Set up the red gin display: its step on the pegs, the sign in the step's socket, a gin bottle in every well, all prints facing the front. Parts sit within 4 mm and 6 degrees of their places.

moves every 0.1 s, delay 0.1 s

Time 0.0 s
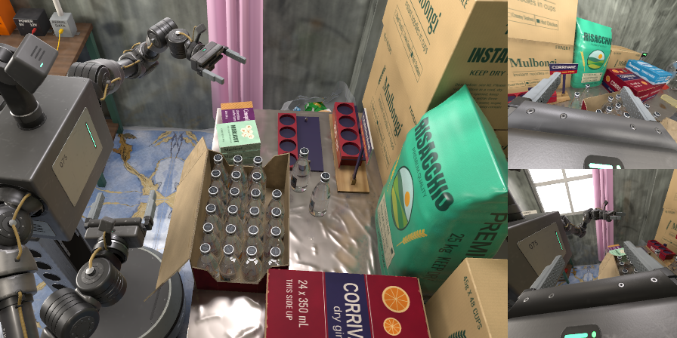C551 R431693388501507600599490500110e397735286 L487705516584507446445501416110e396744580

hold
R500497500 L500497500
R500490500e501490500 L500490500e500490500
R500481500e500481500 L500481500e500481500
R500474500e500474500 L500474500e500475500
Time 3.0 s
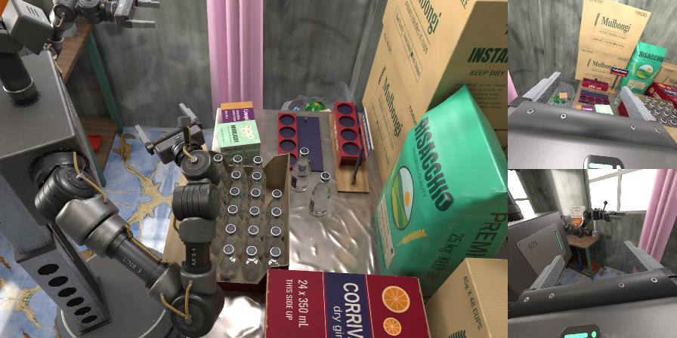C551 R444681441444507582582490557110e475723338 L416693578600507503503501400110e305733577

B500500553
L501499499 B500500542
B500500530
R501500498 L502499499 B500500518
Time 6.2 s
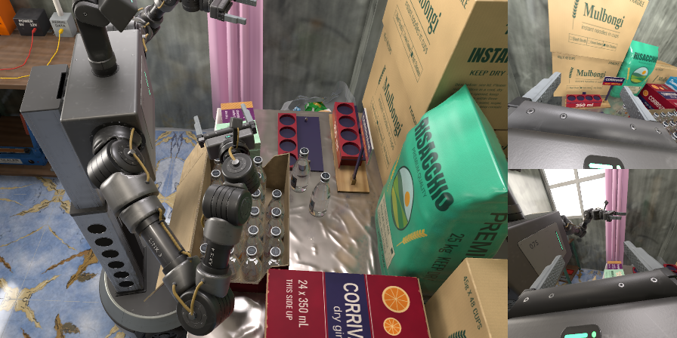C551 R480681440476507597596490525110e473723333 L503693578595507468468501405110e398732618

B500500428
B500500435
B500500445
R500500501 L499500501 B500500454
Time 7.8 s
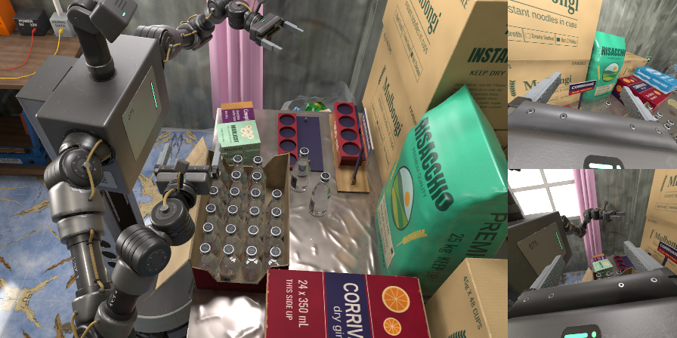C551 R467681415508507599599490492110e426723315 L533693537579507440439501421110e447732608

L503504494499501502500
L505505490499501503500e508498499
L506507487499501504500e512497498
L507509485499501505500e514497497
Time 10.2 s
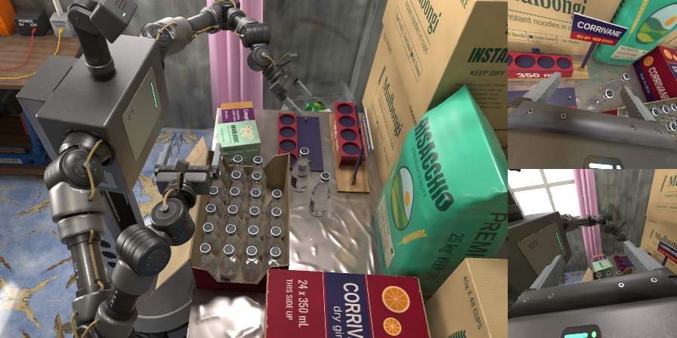C551 R467681415508507599599490492110e426723315 L547741517572558461465483408110e477707603

L500525527507490504500e501484502
L499523528507490504500e502484502
L499520529506490503500e500485501
L499518529506490503500e501487502
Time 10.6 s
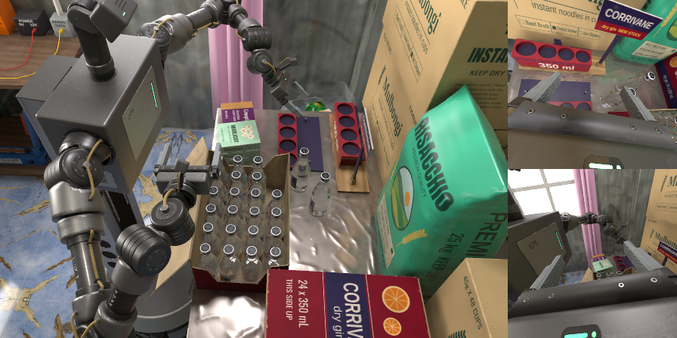C551 R467681415508507599599490492110e426723315 L547750527573564476478490403110e478701604

L498516528505491502500e498488502
L498513525505492502500e500491501
L498511524505493501500e499491501
L498509521504494501500e499492501
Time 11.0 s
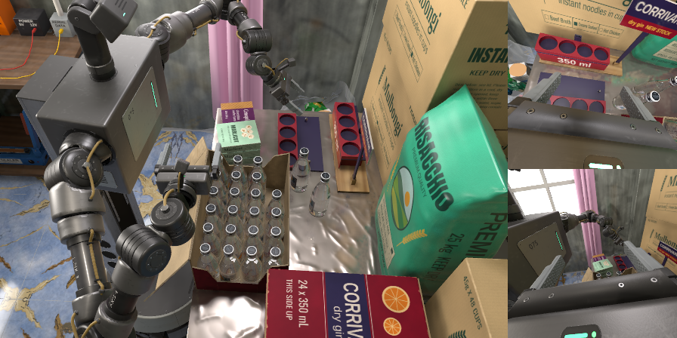C551 R467681415508507599599490492110e426723315 L547756537573567489489495401110e477697605

L498507518503495500500e498494502
L498505513502496500500e498496502
L498504510502497500500
L499502506
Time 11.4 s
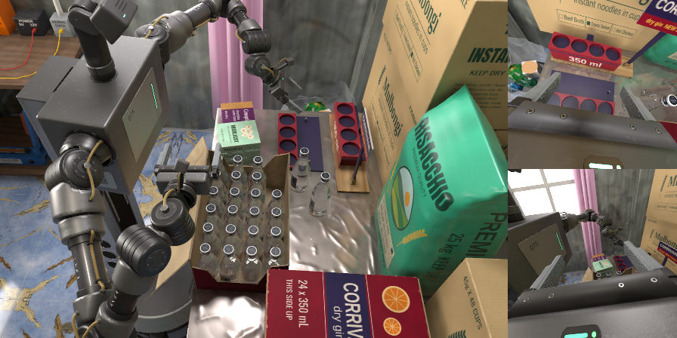C551 R467681415508507599599490492110e427723315 L546758543573568496495499400110e477694606

L499502503501499501500
hold
hold
hold
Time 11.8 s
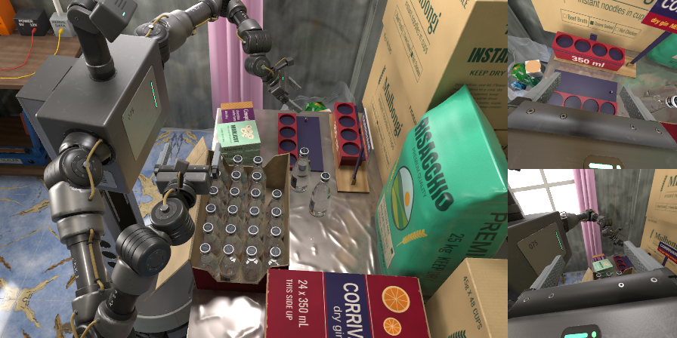C551 R467681415508507599599490492110e426723315 L546759544573568498497500400110e477694605

hold
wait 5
L507503500500500500496
L516508500500500500486
L529515501
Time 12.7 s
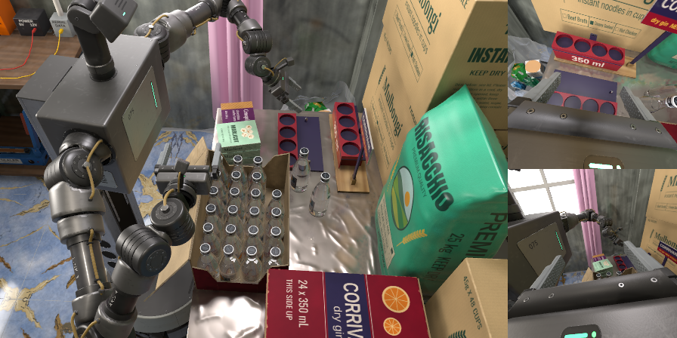C551 R467681415508507599599490492110e426723315 L546759544573568498497500400110e477694605

L539519502500500500471
L547523502
L552524502499500501482e522510482
L553526502e525509478
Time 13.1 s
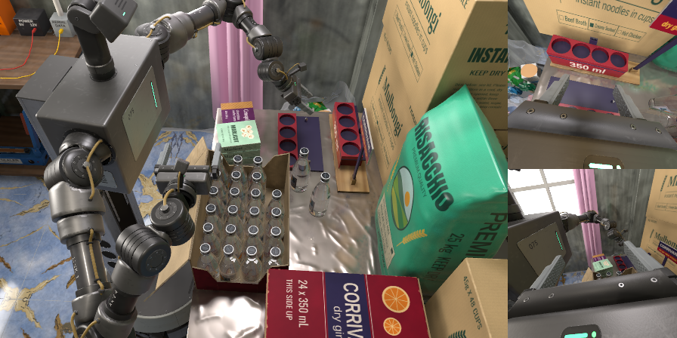C551 R467681415509507599599490492110e426723315 L559766544573569498497500400081e481698602

L553525502500500501482e526512475
L553525502e526513473
L553525502500500500487
L552525502500500500500
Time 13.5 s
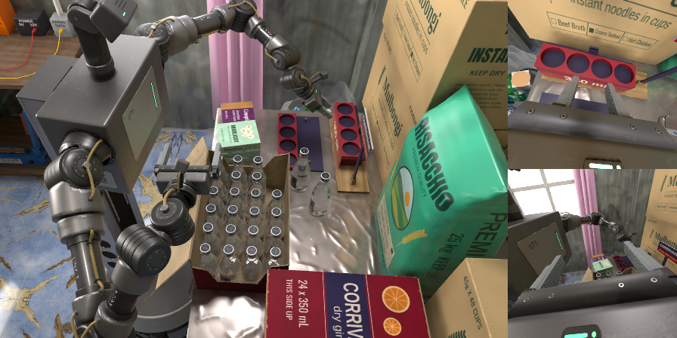C551 R467681415509507599599490492110e426723315 L579776545571570498497500400049e491702593

L548525501500500501495
L536525501
L523523501
L509516501
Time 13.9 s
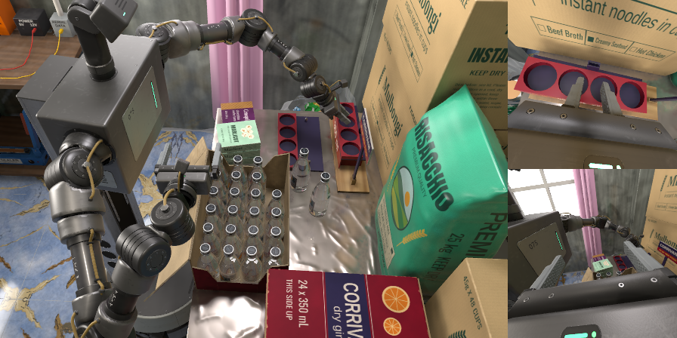C551 R467681415509507599599490492110e426723315 L597785546571571497497500400032e500708580

L503507500
hold
hold
hold
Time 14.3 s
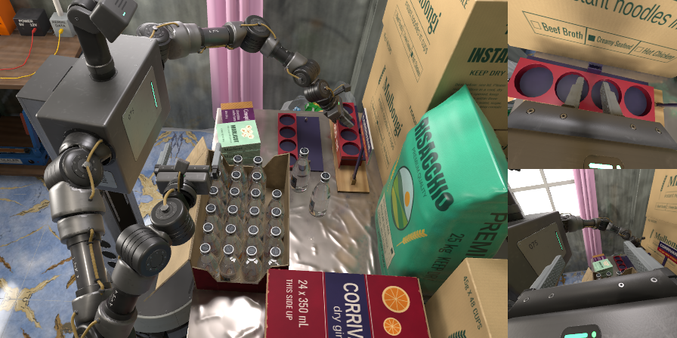C551 R467681415508507599599490492110e426723315 L600789546571571498497500400032e502711576

hold
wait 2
L500506500
L500513500500501500500
L500518500
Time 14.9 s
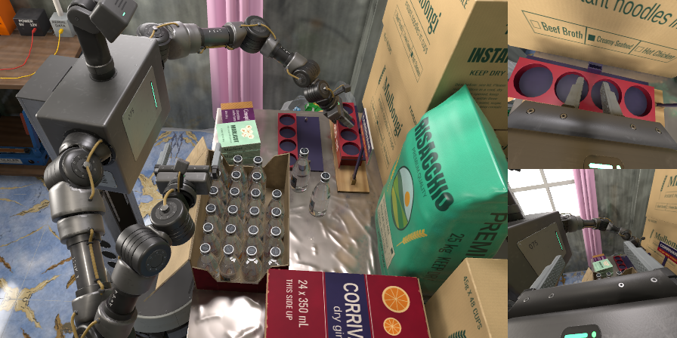C551 R467681415508507599599490492110e426723315 L600790546571571498497500400032e502711576

L500517501
L500514500
L499512501
L500507500
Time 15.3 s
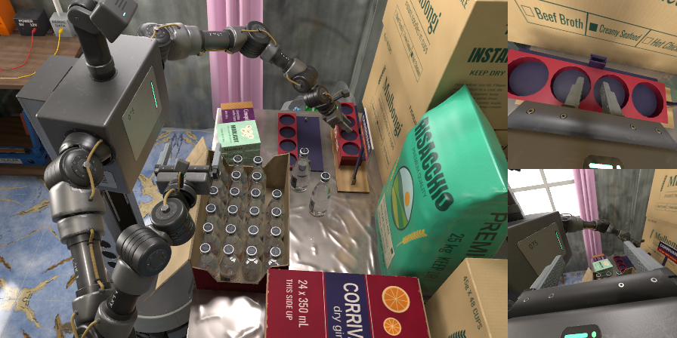C551 R467681415508507599599490492110e426723315 L600797546571571497496500400032e502715574

hold
hold
L499500500500500500468
hold
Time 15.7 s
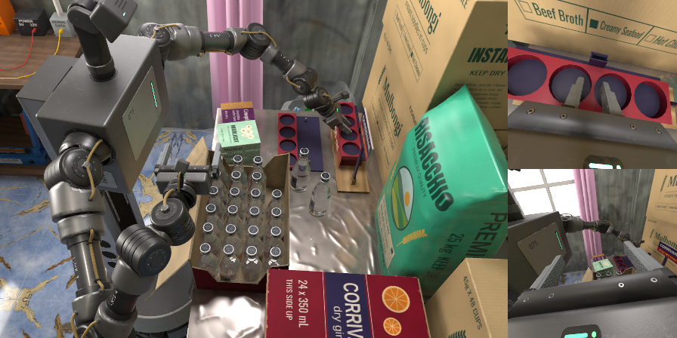C551 R467681415508507599599490492110e426723315 L600798546571571497496500400032e502716573

hold
hold
L500500500
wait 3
L500492500
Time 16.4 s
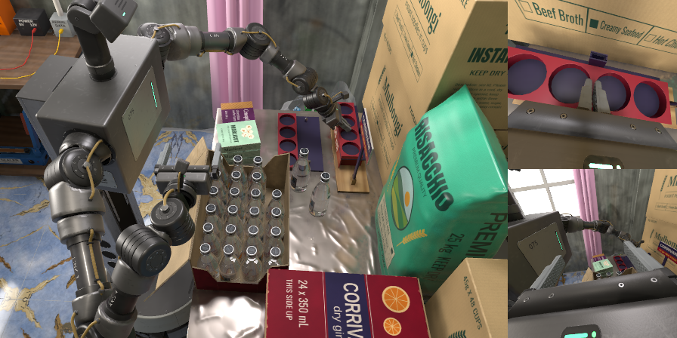C551 R467681415508507599599490492110e426723315 L600798546571571497496500400005e502716573

L500484500
L497474500
L489471499
L471477499
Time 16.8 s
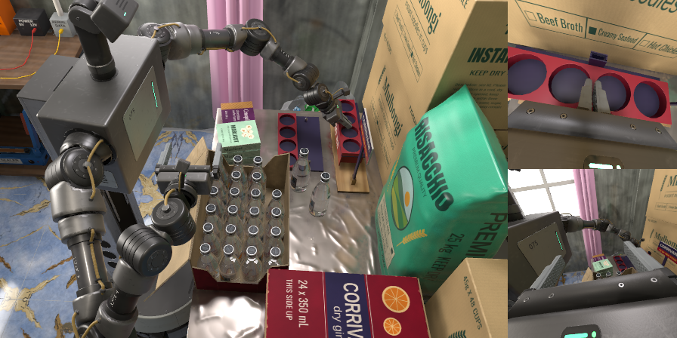C551 R467681415508507599599490492110e426723315 L599793546570571497496500400005e502714575

L455487498
L443497498e474492535
L439501498e473495532
L438502498e473494530
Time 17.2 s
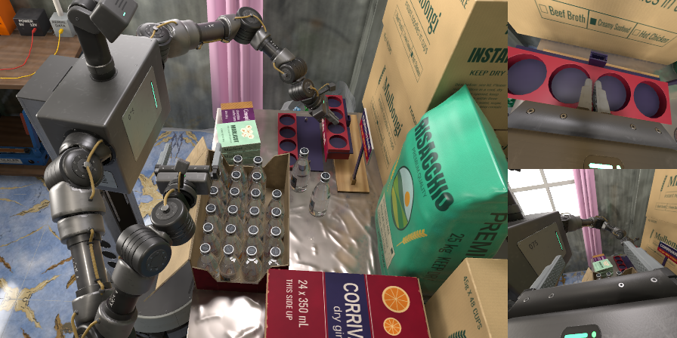C551 R467681415508507599599490492110e426723315 L583788545571571498496500400005e495709587

L442502498
L455506498
L469510499
L484510500
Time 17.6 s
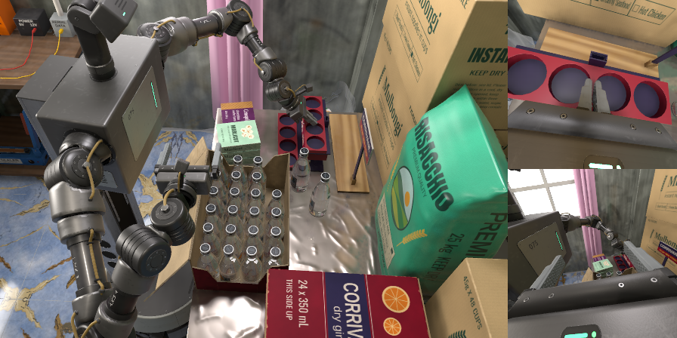C551 R467681415508507599599490492110e426723315 L563790545571571497496500400005e485708597

hold
hold
hold
hold
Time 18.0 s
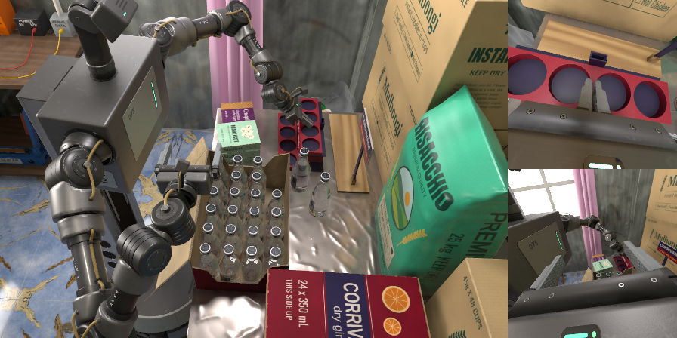C551 R467681415508507599599490492110e426723315 L560792545571571497496500400005e484709598

hold
hold
L500499499
hold
hold
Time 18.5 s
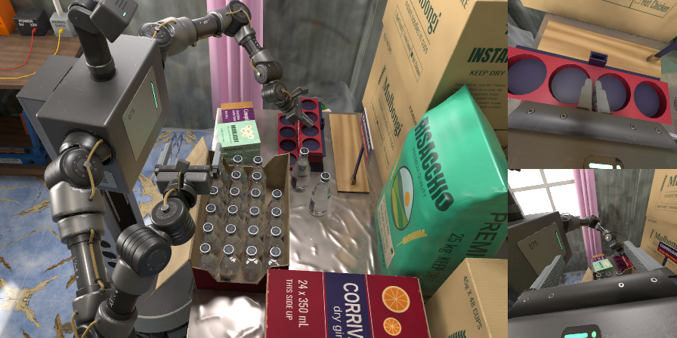C551 R467681415508507599599490492110e426723315 L561792545571571497496500400005e484709598

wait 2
L499501500
L499503500
L499505499500500499500
L499505499
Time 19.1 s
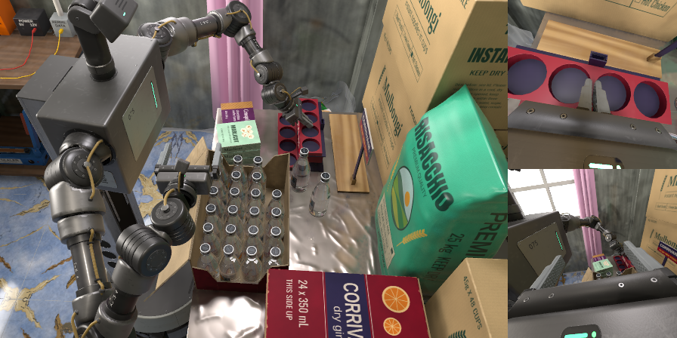C551 R467681415508507599599490492110e426723315 L560793545571571497496500400005e484709597

L499505500
L499505500
L499505500
L499506499
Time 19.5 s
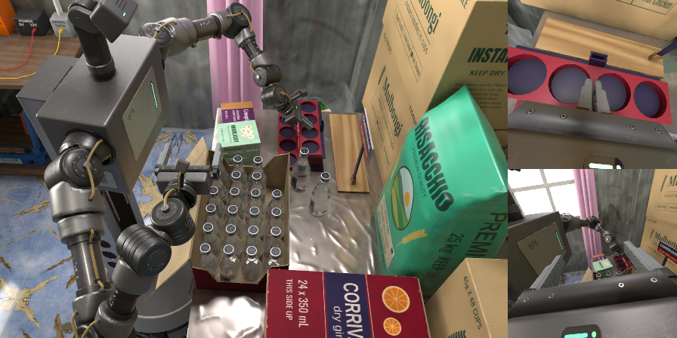C551 R467681415508507599599490492110e426723315 L560795545571570497496500400005e484711597

L500505500
L500505500
L499505501
L499506500
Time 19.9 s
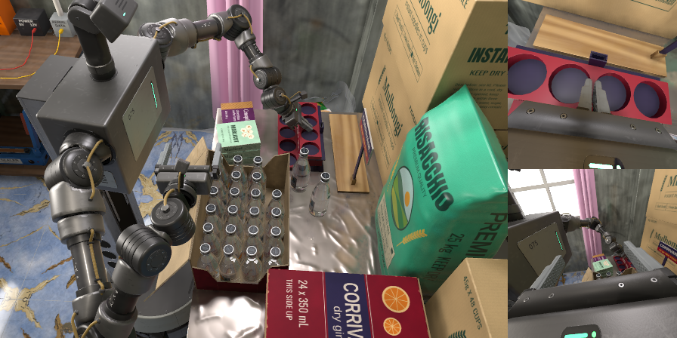C551 R467681415508507599599490492110e426723315 L561798545571570497496500400005e484712596

L499504500
hold
hold
hold
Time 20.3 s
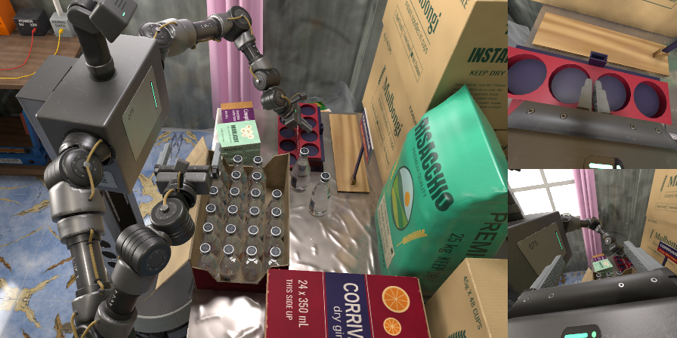C551 R467681415508507599599490492110e426723315 L560799545571570497496500400005e484713596

L500499500
hold
hold
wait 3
L500500499500500500522
